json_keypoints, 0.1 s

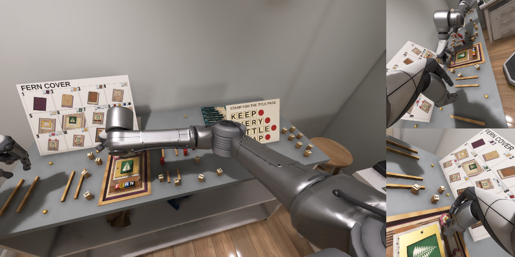R 616 202 38, 1 -1 -100, 70 71 0, 6, tips 17 35 122, 19 66 124, 7 48 70, -11 46 62. L 500 421 153, 0 0 -100, -50 87 0, 11, tips 15 -31 134, 17 -69 136, 7 -47 80, -11 -44 71. Base. Head -13 41. Camera 137 -16 540, 73 -17 -66, -23 -97 0
{"right": {"points": [613.9, 203.5, 158.3, 606.7, 192.7, 38.3, 624.6, 211.0, 38.4], "thumb": [17.1, 35.2, 122.2], "index": [18.9, 65.8, 124.0], "middle": [7.0, 48.2, 69.8], "ring": [-10.9, 46.0, 62.3]}, "left": {"points": [499.8, 420.7, 272.7, 492.3, 434.0, 152.7, 507.6, 407.4, 152.7], "thumb": [15.4, -31.3, 133.9], "index": [16.9, -69.5, 135.9], "middle": [7.0, -46.8, 79.8], "ring": [-10.6, -43.5, 70.9]}, "base": [0.0, 0.0, 0.000], "head": [-0.231, 0.722]}

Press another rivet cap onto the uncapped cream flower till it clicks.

{"right": {"points": [622.9, 189.9, 171.7, 614.3, 177.8, 51.7, 634.9, 198.4, 51.7], "thumb": [16.6, 32.9, 122.2], "index": [18.4, 68.4, 124.0], "middle": [7.0, 46.7, 77.4], "ring": [-10.9, 45.0, 67.9]}, "left": {"points": [500.0, 420.6, 272.5, 492.4, 434.1, 152.6, 507.9, 407.3, 152.5], "thumb": [14.9, -31.2, 133.9], "index": [16.8, -69.3, 135.8], "middle": [6.2, -46.8, 79.7], "ring": [-10.6, -43.4, 70.7]}, "base": [0.0, -0.1, 0.000]}
